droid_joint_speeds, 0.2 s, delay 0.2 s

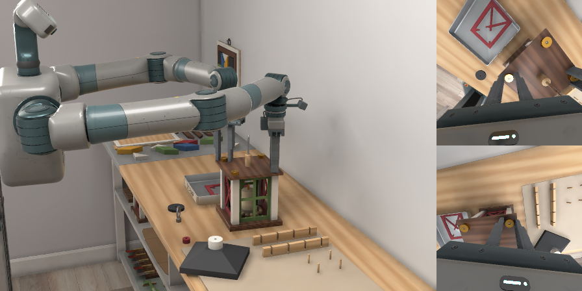R joints 94 10 -94 54 -85 90 -121, 768 -76 195, 0 -1 -100, -26 -96 1, 31. L joints 93 20 -89 89 92 -92 122, 642 53 196, 1 0 -100, 79 -61 0, 31. Torso joints 727. Base. Camera 89 -1940 918, 25 92 -31, 97 -26 -1

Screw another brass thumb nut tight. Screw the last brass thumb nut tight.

[0.00, -0.01, 0.02, -0.02, -0.01, 0.02, -0.73, 0.76, 0.02, 0.00, -0.04, -0.01, 0.03, 0.03, 0.73, 0.76, -0.002, 0.000, 0.000, 0.00]
